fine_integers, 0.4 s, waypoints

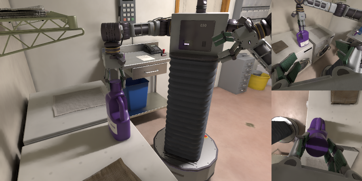R 722 -235 1120, 1 0 -100, 72 -70 0, 55. L 493 154 1263, 11 -86 -49, -88 -32 37, 112. Camera 1334 190 1443, -80 -42 -43, -45 89 -2
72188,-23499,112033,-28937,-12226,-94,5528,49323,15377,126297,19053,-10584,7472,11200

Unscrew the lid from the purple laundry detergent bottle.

72088,-23495,111355,-23465,-20914,54,4532,49381,15355,126269,19057,-10591,7474,11200
